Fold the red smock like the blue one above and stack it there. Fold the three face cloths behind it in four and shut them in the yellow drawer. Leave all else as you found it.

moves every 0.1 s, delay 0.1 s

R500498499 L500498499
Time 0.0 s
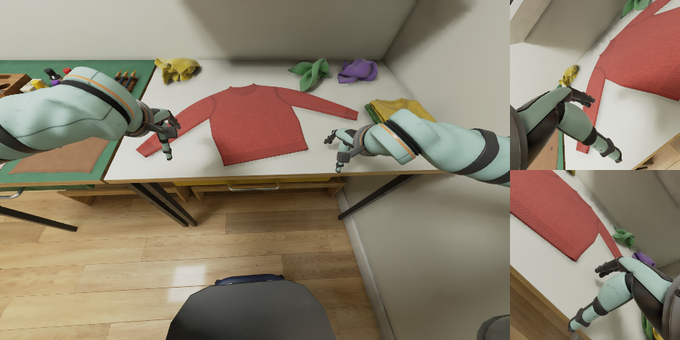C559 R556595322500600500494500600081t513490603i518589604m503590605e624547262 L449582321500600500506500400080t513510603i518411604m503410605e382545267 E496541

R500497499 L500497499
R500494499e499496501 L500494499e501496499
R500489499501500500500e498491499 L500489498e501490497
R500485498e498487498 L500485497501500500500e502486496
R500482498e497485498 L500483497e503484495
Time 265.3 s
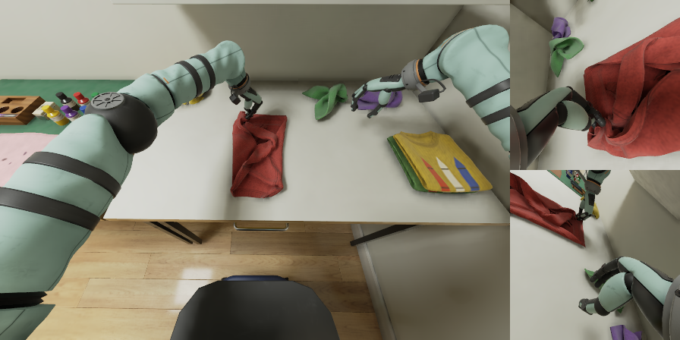C558 R578582352500600500428500570033t513516604i517562606m503562605e616556269 L494602370475597499412477459000t511449597i517469601m504467602e447546299 E500541

hold
hold
L498498497
Lt507480484
Lt505489492i499508495m500501498
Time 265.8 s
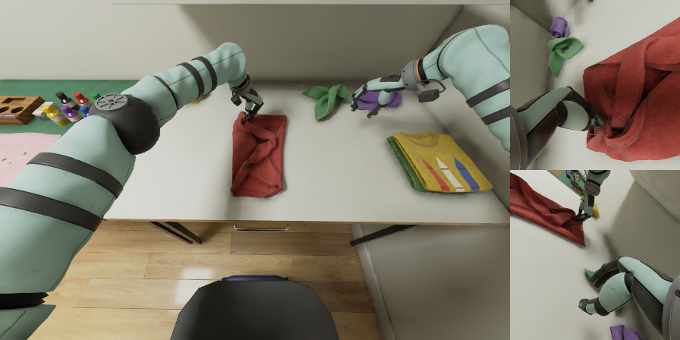C558 R578582352500600500428500570033t513516604i517562606m503562605e616556269 L494603370475597499412477459000t511449597i517469601m504467602e448547299 E500541

Lt503512504i501489503m499484504
Lt502530507i502477505m499473505
Lt501532508i501472504m500475504
Lt501533508i501470504m499472506
Lt501535508i500467504m499471507
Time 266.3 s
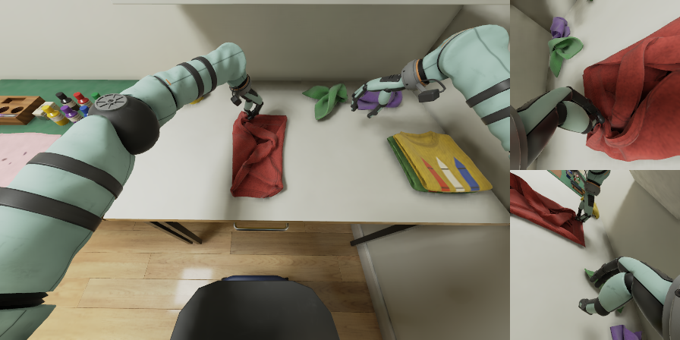C558 R578582352500600500428500570033t513516604i517562606m503562605e616556269 L494603370475597499412477459000t512452597i517463600m504464598e448547299 E500541

Lt501535508m499478508
Lt500532509i501475507m500483508
Lt500531509i501479508m500484508
Li501480508
Li501479508
Li501477508
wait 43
R494498501500498500500t500499500i500501500m500501500 L499489497501499499500
R488499504500497500500m500502500 L500481497501498498500
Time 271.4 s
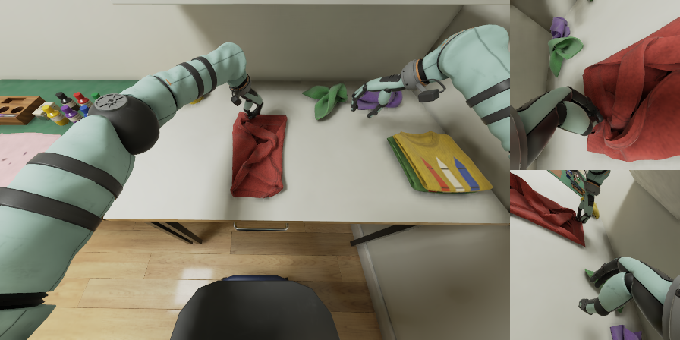C558 R578582352500600500428500570033t513516604i517562606m503562605e616556269 L494603370475597499412477459000t512453596i517462598m504461595e448547299 E500541

R483498506500496500500 L498477496501497496500e489486501
R481499507500495500500t500499500i500501500 L494476495502495495500e480484501
R480499508501494499500 L487477493501494494500
R479499508501494499500 L481478490501492492500t500530508i502477508m499484508
R479499508500494500500 L476481488501492491500
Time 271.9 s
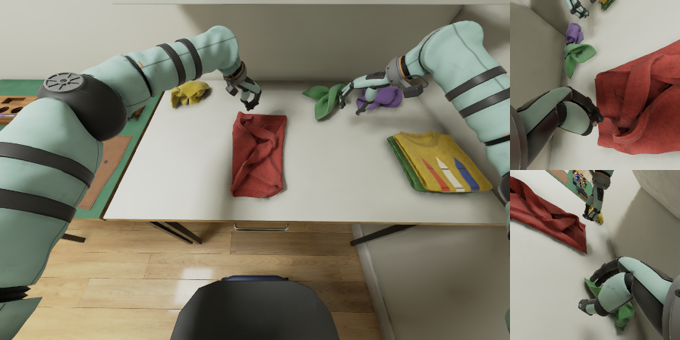C558 R570583357500600500422500563036t513515604i517563606m503564605e609557276 L492591368482598500414484452000t512453596i517462598m504461595e436538299 E500541

R479499509500494500500 L473483487500492491500t499531507i503476508
R479500509501495500500 L473485487500492491500i503476509m499483508
R479501508501495500500 L472487487500492492500t498530507i504475510m498483509
R479502507501495502500 L472490485500492495500t498530507
R480503507501496503500 L473492484499492498500t497529506i505473509m498482509
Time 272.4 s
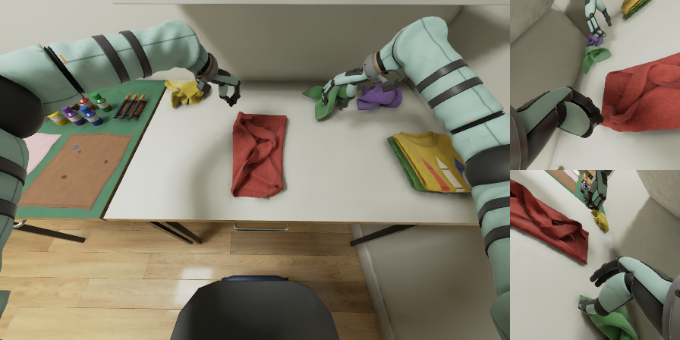C558 R557584363500600500415500553036t513515604i517564606m503564605e598558285 L478583361499600501422500438000t512455596i517464599m504461594e408532292 E500541

R481504506500497503500 L473494483499493499500t497529506i505474509
R480505506500497503500 L473496483500493500500t497529506i506475509m497481510e477490484
R480506506501497503500 L473497483500493500500t496527506i504479506
R480505506501497504500 L473496482499493500500t499511501i501494500m499489504
R480505507501497504500 L473497482499493501500t501504501i499496500
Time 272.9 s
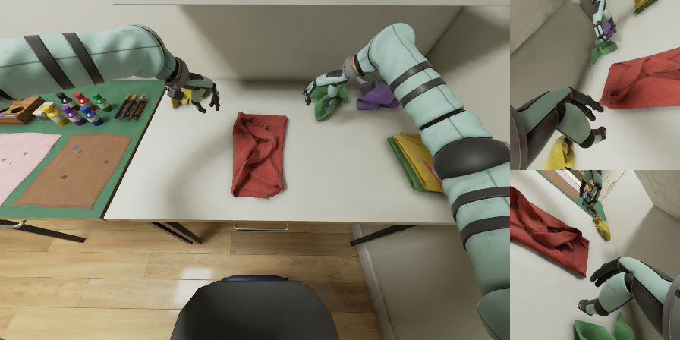C558 R547587367494600500412495548036t513515604i517564606m503564605e591560289 L464581354500600501431501428026t509480601i523440609m501444603e397527284 E500541

R480505507501496503500 L474497482499493501500t502501501i498498499m501496501
R482505506501496503500 L475497483499493500500t502500502i498500499
R483504505501497503500 L477496484499493500500i497502498m501500500
R485504504501498503500 L480496486500495500500t501499501m501500500
R488503503500499502500 L484497489500497500500t501499501
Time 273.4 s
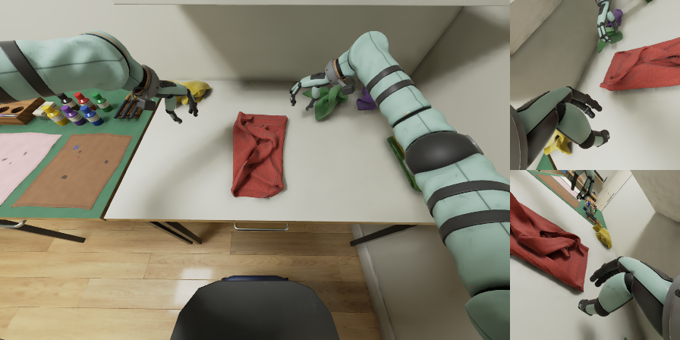C558 R536591372487599500410488541036t513515604i517564606m503564605e579560294 L449580344500600501442501419033t511484603i520439607m502438605e384524271 E500541

R493500501500499501500 L491498493499498500500
hold
R501499498 Lt501499501i499500499m501501500
hold
hold
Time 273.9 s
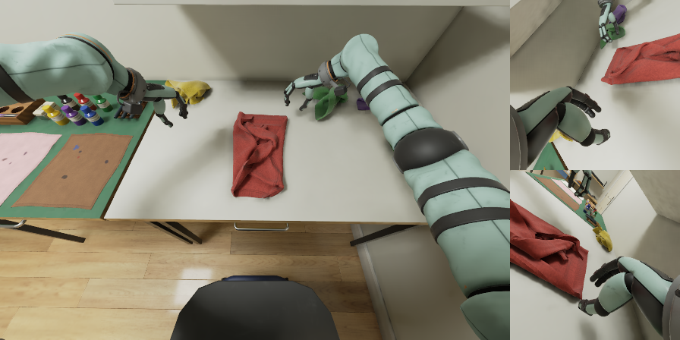C558 R533592373485599500409487540036t513515604i517564606m503564605e576560295 L445580342500600500444500417032t512483604i519439606m503438605e383524269 E500541

hold
R501498497 L501498500
L502498501
R501498497
L501499499
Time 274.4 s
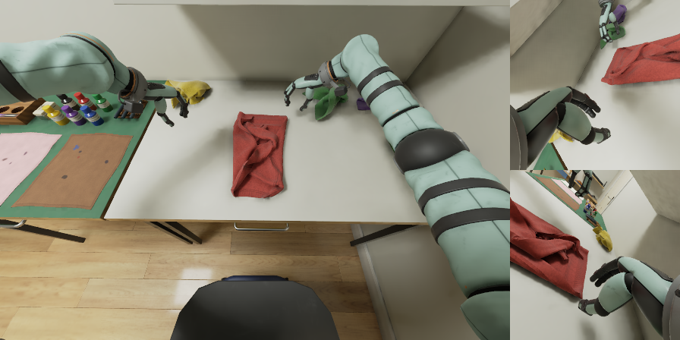C558 R533592372485599500409487540036t513515604i517564606m503564605e577560294 L446580342500600500444500417030t512482605i518439605m504439605e383524269 E500541

hold
hold
R498503499
R495509501
R494513501
R493514501
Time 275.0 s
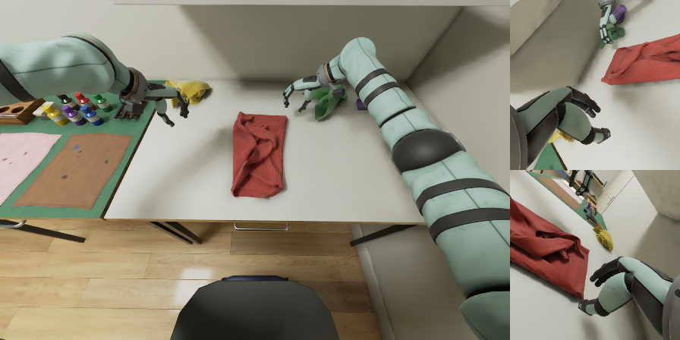C558 R532594373485599500409487540036t513515604i517564606m503564605e575561295 L446580342500600500444500417030t512482605i518439605m504439605e383524269 E500541

R494515500
R495515499
R497514499
R498511499
R499506498
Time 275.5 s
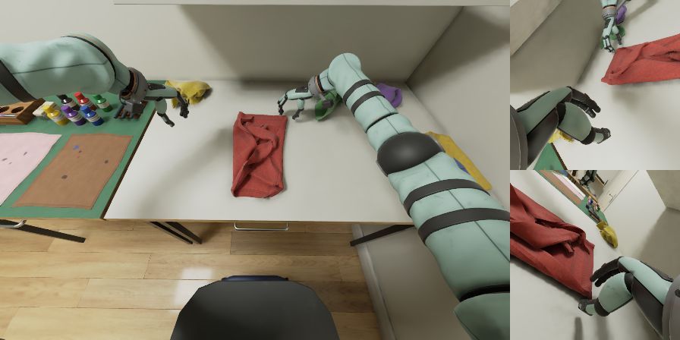C558 R529604374485599500409487540036t513515604i517564606m503564605e570563295 L446580342500600500444500417030t512482605i518439605m504439605e383524269 E500541

hold
hold
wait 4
R500499497
R500500497
hold
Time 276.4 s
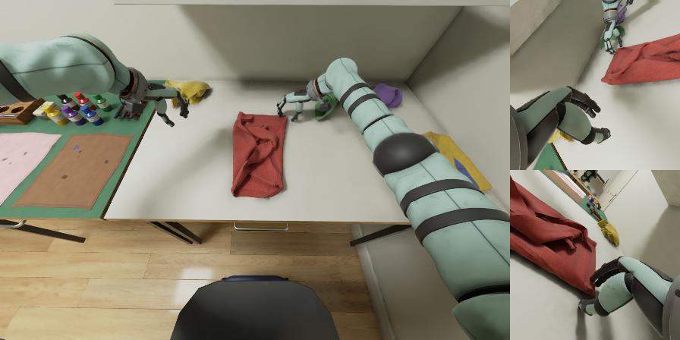C558 R529606374485599500409487540036t513515604i517564606m503564605e568563295 L446580342500600500444500417030t512482605i518439605m504439605e383524269 E500541

hold
hold
R501499497
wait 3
Rt500505501i500494500m500494500
hold
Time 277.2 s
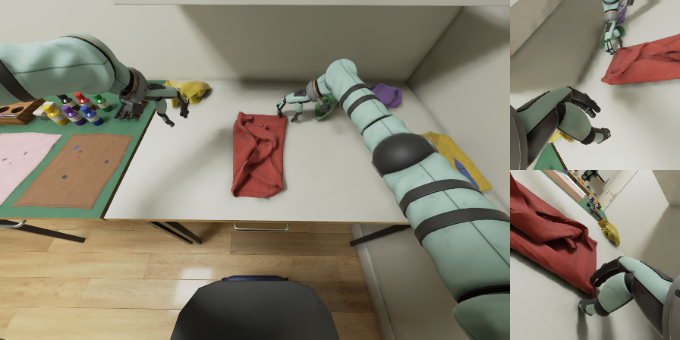C558 R529607375485599500409487540036t513515604i517564606m503564605e568563295 L446580342500600500444500417030t512482605i518439605m504439605e383524269 E500541

Rt500505500i500494500
R500498497t500506500i500494500m500494500
Rt500506500i500494500m500494500
Rt500505500i500494500m500494500
Rt500505500i500494500m500494500
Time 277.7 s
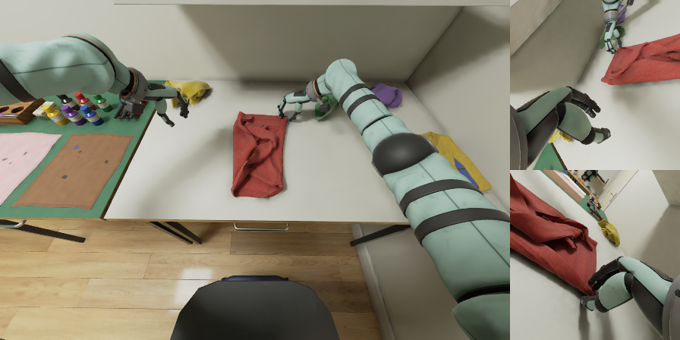C558 R529606374485599500409487540020t513522605i517555606m503555606e568563295 L446580342500600500444500417030t512482605i518439605m504439605e383524269 E500541

Rt500506500i500494500m500494500
Rt500506500i500493500m500494500
R501499497t500506500i500493500m500494500
R500500497t500506499i500493499m500494499
Rt500506499i500493498m500494499
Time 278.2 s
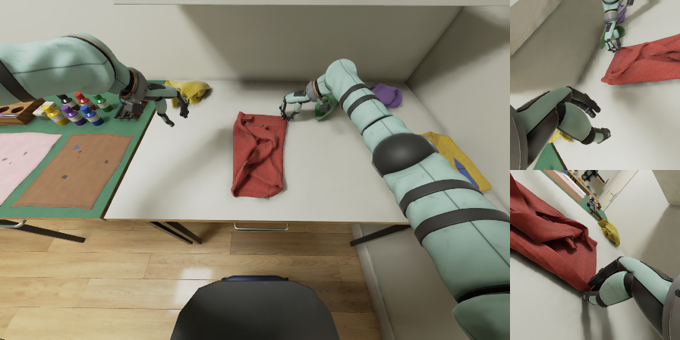C558 R529607375485599500409487540002t513531605i518545606m503546606e568564295 L446580342500600500444500417030t512482605i518439605m504439605e383524269 E500541

Rt500506500i500493498m500494500
R501500497t500504500m500494500
Rt500511496i499493497m501497498
Rt503529487i497481491m501491495
Rt506542474i496472483m502486491
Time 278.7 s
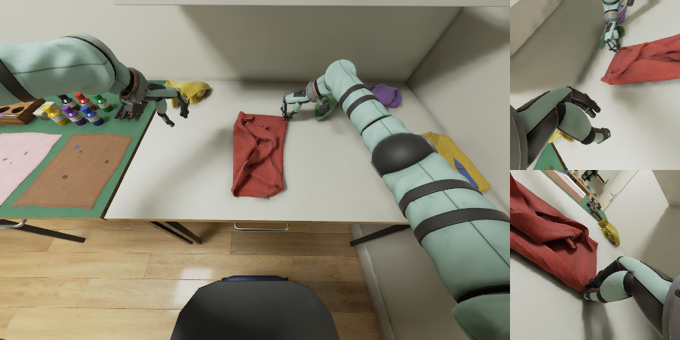C558 R529607375485599500409487540000t513531606i518543606m503540606e568563296 L446580342500600500444500417030t512482605i518439605m504439605e383524270 E500541

Rt507544471i495470481m502485491
R500500497
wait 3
R500501497
hold
R500500497
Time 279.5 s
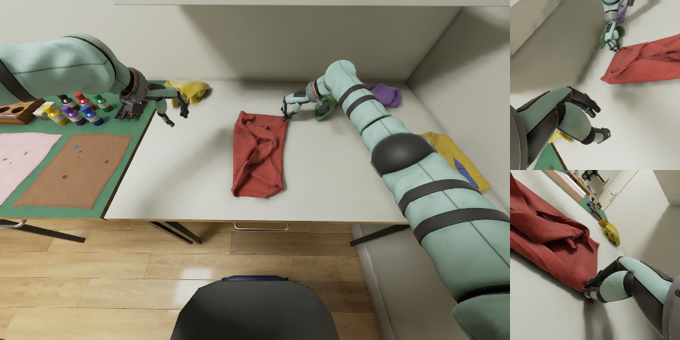C558 R529607375485599500409487540000t514534605i519542606m504537604e568563296 L446580342500600500444500417030t512482605i518439605m504439605e383524269 E500541

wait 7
R499495497
R498491496
R497488496
R495487496
R492486496501500496500
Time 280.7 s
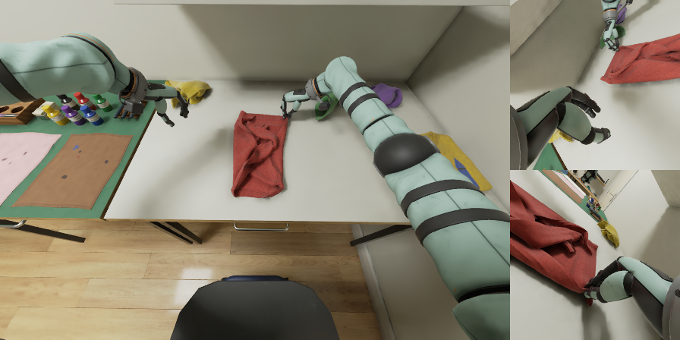C558 R528604374486599500409487540000t514534605i519542606m504537604e569563295 L446580342500600500444500417030t512482605i518439605m504439605e383524269 E500541

R489487496500501491500
R487490497500501489500
R485493497500500488500
R484497496500500488500
R485500496500500488500
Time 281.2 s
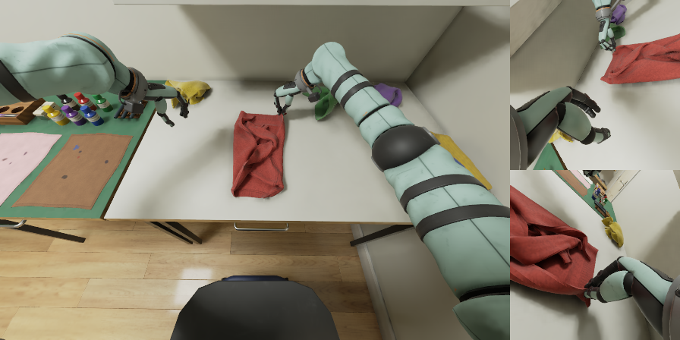C558 R522599374502600500409501541000t514534605i519542606m504537604e565559297 L446580342500600500444500417030t512482605i518439605m504439605e383524269 E500541

R486503497501500489500
R486504497501500490500
R488504496500500492500t506543471
R491503496500500494500
R495501497
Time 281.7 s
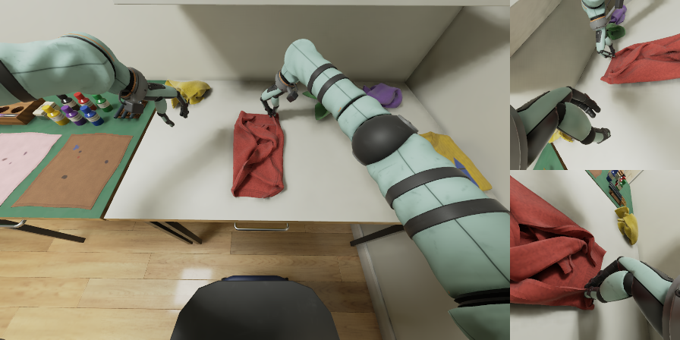C558 R514602373521598500411520541000t513534605i519542606m504537604e554555298 L446580342500600500444500417030t512482605i518439605m504439605e383524269 E500541

R499499497500500499500
hold
hold
R502498497501500500500
hold
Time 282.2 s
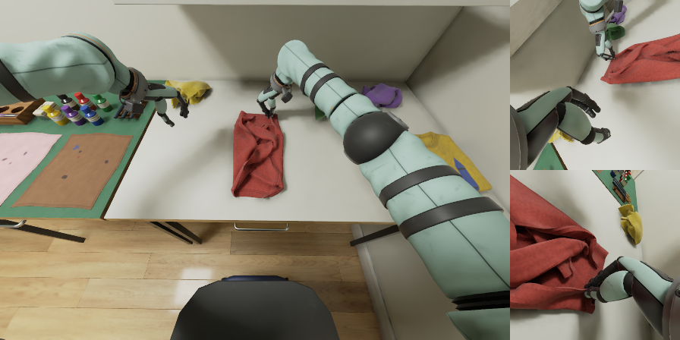C558 R513603373524597500411522541000t513534605i519542606m504538604e550554298 L446580342500600500444500417030t512482605i518439605m504439605e383524269 E500541

Rt505539475i495474484m501491493
R501498496t502519490i498492496m500503499
Rt500493499i499511500m500516501
Rt499483500i500518501m500520502
Rt499480500i499520499m500518501
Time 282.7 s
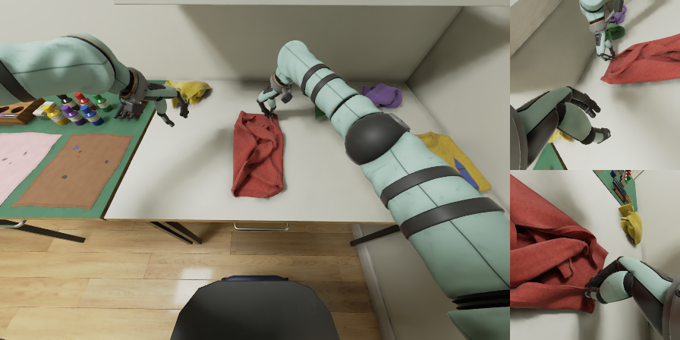C558 R513603373524597500411522541001t513533604i518547606m503546604e551554298 L446580342500600500444500417030t512482605i518439605m504439605e383524269 E500541

Rt499485500i500513499m500513500
Rt500495500i500504499m500506500
Rm500502500
hold
hold
hold
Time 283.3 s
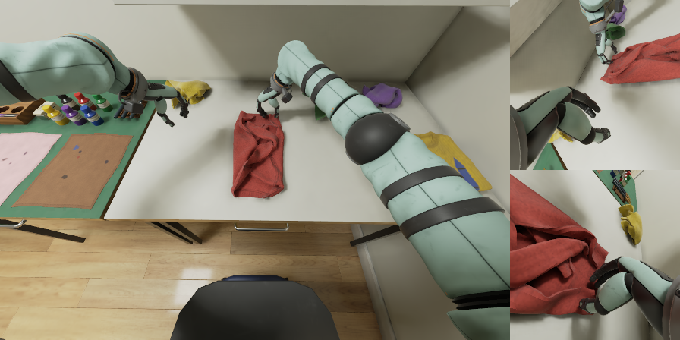C558 R513603373524597500412522541032t513517605i518562605m503561605e551554298 L446580342500600500444500417030t512482605i518439605m504439605e383524269 E500541

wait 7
R502498496
hold
hold
hold
R501488496500501502500t500498500i500502500m500502500 L506498494501500500500t500503500i500497500m500497500
R500478494500502504500 L512498488501501500500
